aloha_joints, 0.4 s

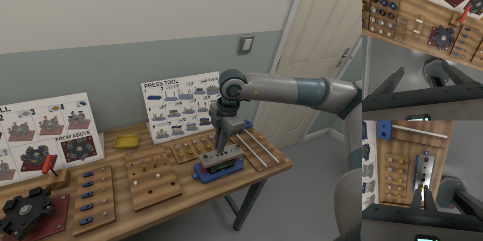R joints 89 65 -85 126 -88 93 -28, 479 -337 958, 1 0 -100, -100 2 -1, 8. L joints 113 76 -81 128 -65 110 -99, 391 402 1125, 0 0 -100, 41 -91 0, 128. Torso joints 682. Base. Camera 134 -34 1421, 73 -31 -61, -39 -92 0
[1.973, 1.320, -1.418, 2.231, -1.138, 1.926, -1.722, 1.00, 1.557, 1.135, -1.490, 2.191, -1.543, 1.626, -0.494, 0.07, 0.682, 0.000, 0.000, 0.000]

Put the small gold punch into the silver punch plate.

[1.973, 1.319, -1.418, 2.231, -1.138, 1.926, -1.722, 1.00, 1.556, 1.135, -1.489, 2.184, -1.543, 1.627, -0.501, 0.00, 0.682, 0.000, 0.000, 0.000]
